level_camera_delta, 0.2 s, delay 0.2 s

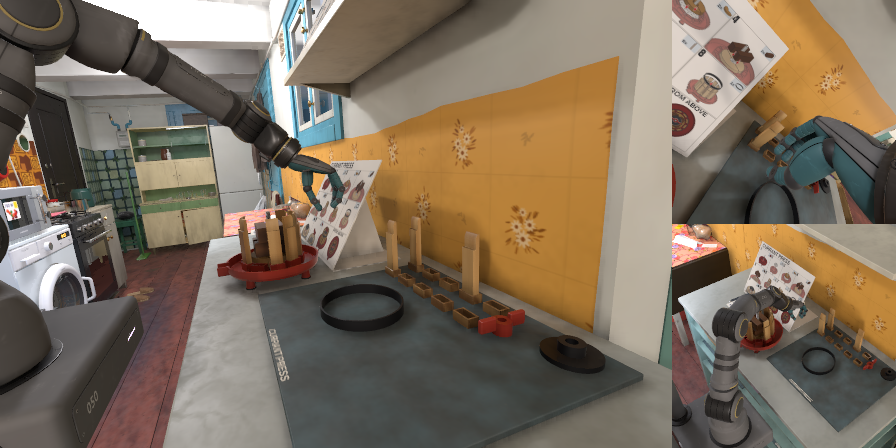R -29 96 670, 13 99 3, 98 -14 16, 17, tips 13 24 104, 18 54 105, 4 54 105. Base. Camera 282, -2 20 98, 100 8 0

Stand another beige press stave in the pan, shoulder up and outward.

R608504442501492495500t500500500i500500500m500500500 B500500500
